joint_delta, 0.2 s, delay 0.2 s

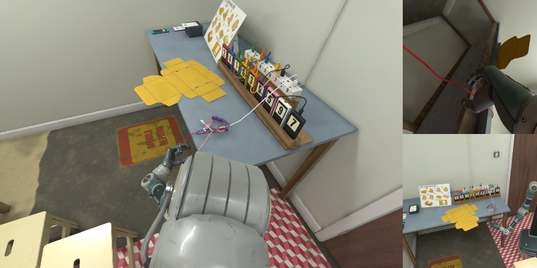R joints 11 9 38 42 -103 -81 31, 215 -581 665, -87 -48 14, 48 -88 -1, 39, tips 15 20 125, 24 74 125, 6 74 126, -10 40 67, -21 39 60. Torso joints 674. Base. Head -80 49. Camera 65 -81 1392, 12 -65 -75, -98 -18 0

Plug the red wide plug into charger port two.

R503500499496500498502493t500505500i500497500m500495500r500500500l500500500 B500500500
